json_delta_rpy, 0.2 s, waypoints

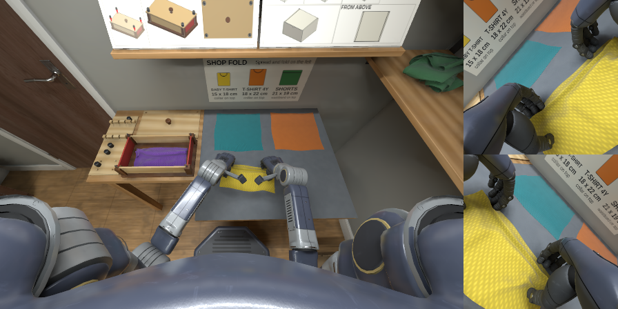R 409 -158 15, 0 -1 -100, 97 23 -1, 45, tips 15 17 124, 21 77 125, 4 76 125, -13 77 122, -28 79 109. L 424 15 16, 2 -1 -100, -94 33 -2, 45, tips 15 -17 124, 21 -77 125, 4 -76 126, -13 -78 122, -27 -79 109. Base. Head 0 60. Camera 98 0 724, 50 0 -87, 0 -100 0

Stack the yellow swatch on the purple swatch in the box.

{"right": {"position": {"x": -0.3, "y": 0.0, "z": -1.6}, "grip": 0.36, "thumb": {"thumb_x": 0.0, "thumb_y": 5.0, "thumb_z": 0.0}, "index": {"index_x": 0.0, "index_y": -4.9, "index_z": 0.0}, "middle": {"middle_x": 0.0, "middle_y": -4.9, "middle_z": 0.0}, "ring": {"ring_x": 0.0, "ring_y": -4.9, "ring_z": 0.0}, "little": {"little_x": 0.0, "little_y": -4.9, "little_z": 0.0}}, "left": {"position": {"x": -0.1, "y": 0.3, "z": -1.7}, "rotation": {"roll": 0.0, "pitch": -0.1, "yaw": 0.0}, "grip": 0.26, "thumb": {"thumb_x": 0.0, "thumb_y": -5.1, "thumb_z": 0.0}, "index": {"index_x": 0.0, "index_y": 4.9, "index_z": 0.0}, "middle": {"middle_x": 0.0, "middle_y": 5.0, "middle_z": 0.0}, "ring": {"ring_x": 0.0, "ring_y": 5.0, "ring_z": 0.0}, "little": {"little_x": 0.0, "little_y": 4.9, "little_z": 0.0}}, "base": {"forward": 0.0, "left": 0.1, "turn_left": 0.0}}
